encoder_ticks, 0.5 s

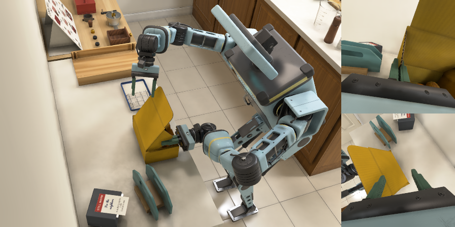R joints 133 23 -74 71 101 -82 -21, 638 -60 262, 23 47 -85, 94 -33 7, 70. L joints 117 29 -113 119 -18 -94 110, 595 101 115, 100 -1 5, -1 -100 1, 2. Torso joints 341. Base. Camera 962 981 1283, -28 -63 -72, -94 34 6
3557,2310,1202,2855,3194,1120,1811,70,3380,2379,760,3404,1843,977,3300,2,341,0,0,2048

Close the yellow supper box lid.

3580,2076,1216,2525,3241,975,1540,70,3379,2375,761,3400,1853,973,3294,0,341,0,0,2048
